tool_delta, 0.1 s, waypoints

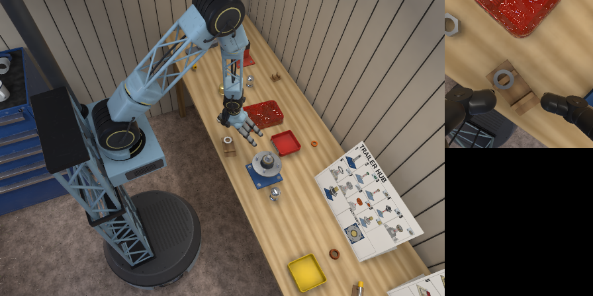R 99 1239 893, 9 99 13, 85 -1 -52, 48, tips 0 -37 157, 30 125 157, 0 35 160, -30 124 157. Base. Camera 2212, 3 85 53, 100 -3 0

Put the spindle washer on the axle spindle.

R488478526501490499499t500500500i500499500m500500500r500500500 B501500500
